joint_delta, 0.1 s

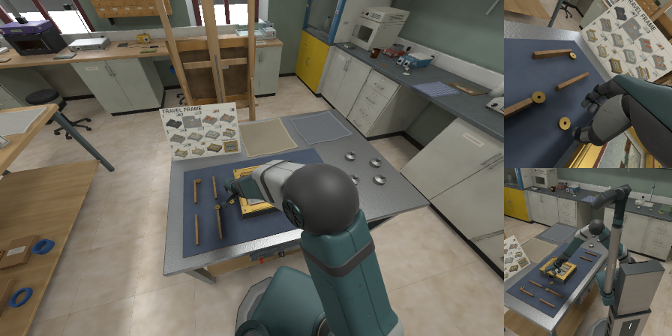R joints -67 36 111 -4 0, 270 528 83, 0 0 -100, 39 92 0, 39, tips 14 20 124, 24 74 125, 6 74 125. Torso joints 690. Base. Head 36 51. Camera 1 217 776, 51 37 -78, 59 -81 0

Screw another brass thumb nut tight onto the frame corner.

R492540497463503500t500500500i500500500m500500500 B500500500 E501500
